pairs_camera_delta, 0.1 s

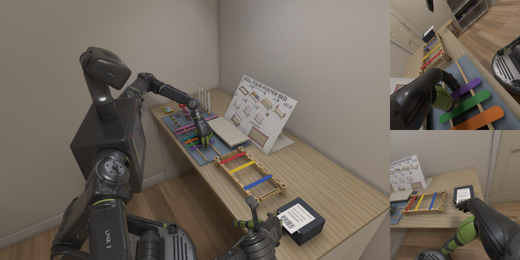R 179 276 737, -28 17 95, 95 -7 29, 96, tips 15 -12 123, 21 106 124, 4 106 125, -13 107 122, -28 104 102. L 40 78 1313, 7 82 57, -46 -48 75, 20, tips 15 -29 124, 24 -64 126, 6 -65 126, -10 -40 66, -22 -39 59. Base. Camera 839, -7 -82 -57

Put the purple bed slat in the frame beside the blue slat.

L: position x=+0 y=+0 z=+0 grip=-2 thumb thumb_x=+0 thumb_y=-2 thumb_z=+0 index index_x=+0 index_y=+3 index_z=+0 middle middle_x=+0 middle_y=+3 middle_z=+0 ring ring_x=+0 ring_y=+0 ring_z=+0 little little_x=+0 little_y=+0 little_z=-1 | base forward=+0 left=+0 turn_left=+0.0
